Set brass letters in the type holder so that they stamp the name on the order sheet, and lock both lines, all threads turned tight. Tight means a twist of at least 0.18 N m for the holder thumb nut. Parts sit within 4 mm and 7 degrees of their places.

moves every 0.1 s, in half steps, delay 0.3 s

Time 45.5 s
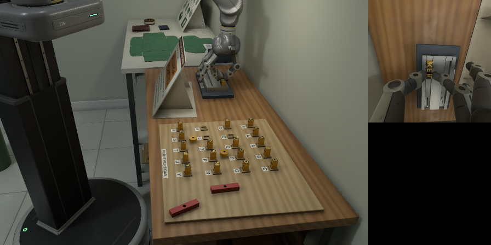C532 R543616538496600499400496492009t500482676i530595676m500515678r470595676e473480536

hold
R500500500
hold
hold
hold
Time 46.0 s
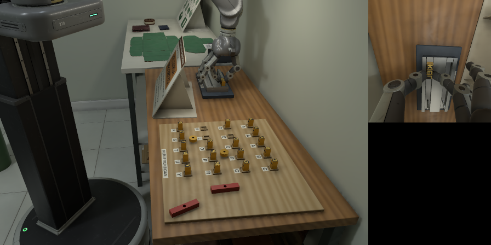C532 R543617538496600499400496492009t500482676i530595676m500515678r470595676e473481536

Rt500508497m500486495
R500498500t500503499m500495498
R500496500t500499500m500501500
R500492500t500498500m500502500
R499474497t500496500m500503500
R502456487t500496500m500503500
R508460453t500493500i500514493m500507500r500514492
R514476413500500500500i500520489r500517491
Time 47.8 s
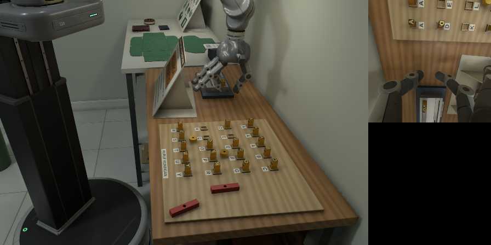C532 R543608492497600499400497492028t500473676i530624658m500524678r470624658e480467512

R446500403500500500500
R446500403
R446500403500500500500
R447498404
R446500403
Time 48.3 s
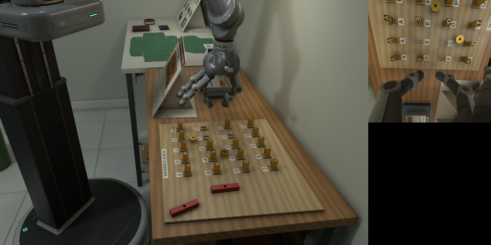C532 R529608465498600500400498491028t500473676i530624657m500524678r470624657e481459495

R446500403500500500500
R448500402
R447504404498500499500e486494417
R453516416e488504418
R463528432501500498500e495516430
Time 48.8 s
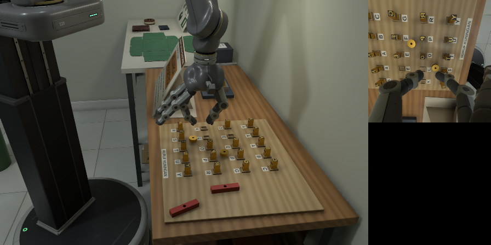C532 R514608438499600500400499491028t500473676i530624657m500524678r470624657e480455475

R478532460e503522454
R490528484e505520476
R497516496
R500504500
hold
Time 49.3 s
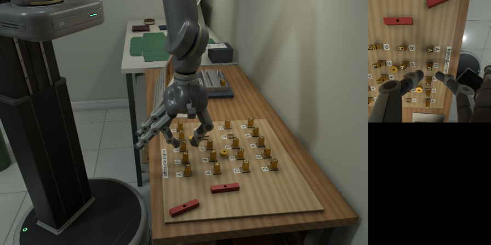C532 R503614418500600501400500491028t500473676i530624657m500524678r470624657e478457455

hold
R500514500t500504500m500495500
R500526500t500505500m500494500
R500528500t500505500
R500522500t500505500m500494500
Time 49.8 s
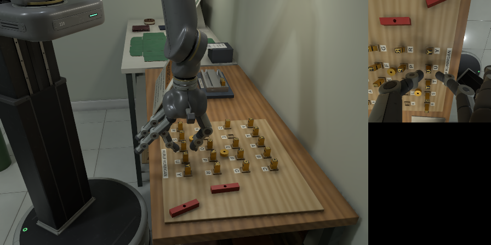C532 R503616417500600500400500491028t500473676i530624657m500524678r470624657e478458454

R500514500t500505500m500494500
R500506500t500505500m500494500
Rt500502500m500494499
Rt500504499i500499501m500493497r500499501
R500502500t500508497i500493506m500487494r500494505
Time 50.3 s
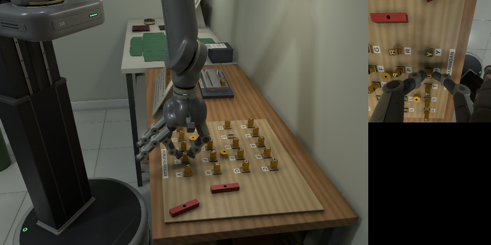C532 R503622417500600500400500491013t500480676i530624657m500516679r470624657e480463452

R500500500t500512495m500482491r500493506
R500488500i500492506m500483492r500492506
R501474503t500513495i500492506m500482492r500492506
R505450512t500512495i500492506r500492506
R513434527i500492505r500492505
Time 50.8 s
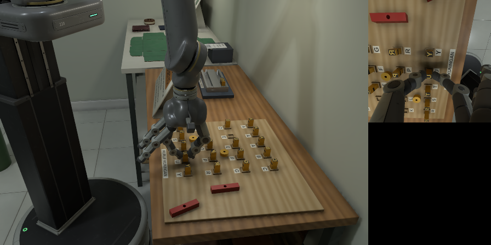C532 R503622417500600500400500491010t500481676i530619662m500514678r470619662e480463452

R527442554i500492505r500492505
R541460579i500492505r500492505
R550480592i500492505r500492505
R551494595i500492505r500492505
R550500597
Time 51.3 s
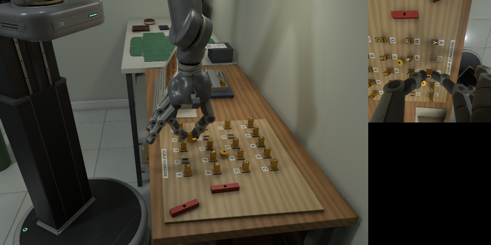C532 R507608426500600500400500491009t500481676i530607670m500514678r470607670e477454462

R550500597e507510571
R552500598e504512567
R550500597e503516569
R551500595e502518568
R551500595e500520567
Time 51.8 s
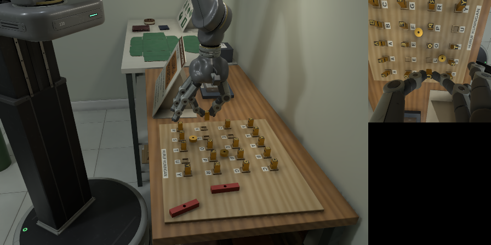C532 R522607453500600500400500491009t500481676i530598675m500514678r470599675e479454484

R550500597e499524564
R548500596e496526561
R548500596501502498500e495526558
R545500598e495528555
R537500599e492526556
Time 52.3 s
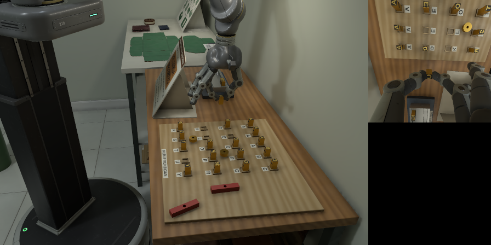C532 R536607479499600500400499491009t500481676i530598676m500514678r470598675e480460503

R529500602e488526555
R519500606e485522553
R509500607e480518553
R498498606e478516554
R487498606e471512553
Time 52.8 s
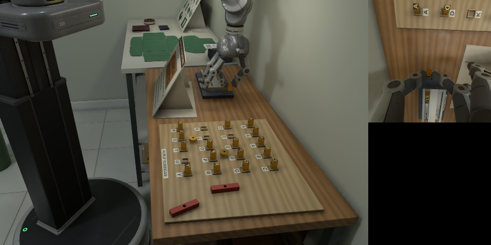C532 R546607507500600500400500492009t500481676i530598676m500514678r470598675e478467519

R483500597e474512547
R486502582e478512540
R489504557e485510526
R494506535e493508514
R496504513e497504505
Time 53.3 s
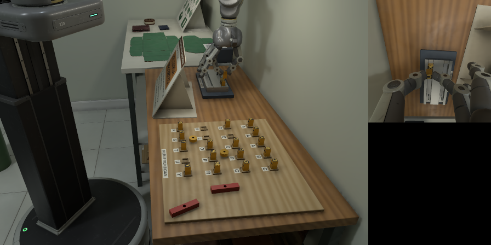C532 R544607535500600500400500492009t500481676i530598676m500514678r470598675e471472533

R498500504
hold
hold
R501512498498500504500
R499526497499500506500
R499530497500500504500
